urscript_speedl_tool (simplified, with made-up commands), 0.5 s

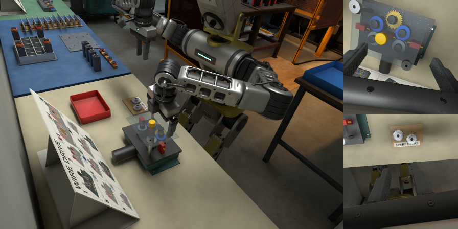R -78 423 905, 0 100 0, -65 0 76, 36. L 12 509 604, -4 97 24, 57 22 -79, 110. Base. Camera 1517, 6 62 78, 100 -10 0

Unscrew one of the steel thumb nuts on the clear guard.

right: speedl(in_tool([0.000, 0.000, 0.000, 0.00, 0.00, 0.00]), a=5)
right: rq_move(171)
left: speedl(in_tool([-0.039, 0.017, -0.024, -0.36, -0.13, 0.37]), a=5)
left: rq_move(0)
set_base([0.000, 0.000, 0.000])
